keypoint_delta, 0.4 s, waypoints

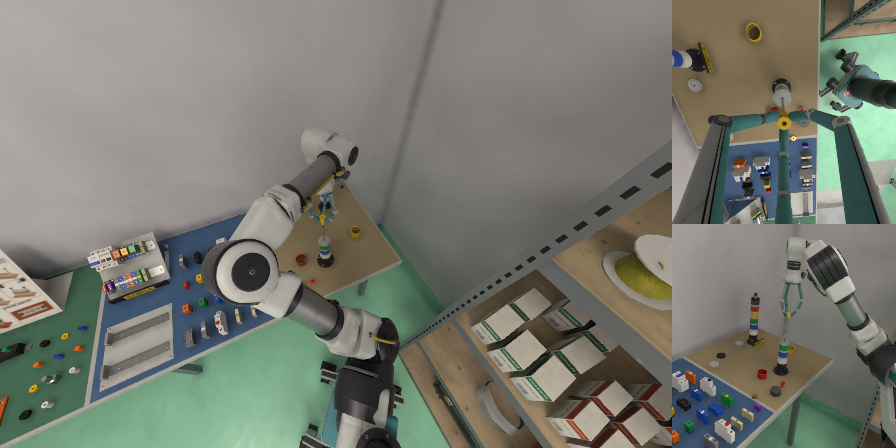R -46 626 498, -1 100 -4, -18 -4 -98, 16, tips 0 -14 199, 12 7 199, -13 7 199. Base. Head -74 53. Camera 948, 0 80 60, 100 0 0

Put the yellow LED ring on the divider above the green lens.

R500575500497499486502500515t500509497i488494496m514492495 B500500500
